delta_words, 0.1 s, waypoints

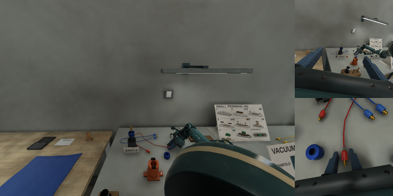R 163 576 580, -62 78 5, 9 1 100, 29. L -344 192 44, 39 7 92, 92 3 -39, 110. Base. Head -51 18. Camera 592, 0 32 95, 100 0 0

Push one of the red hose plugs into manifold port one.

R up 10 tipaway 0 L down 1 B501500500
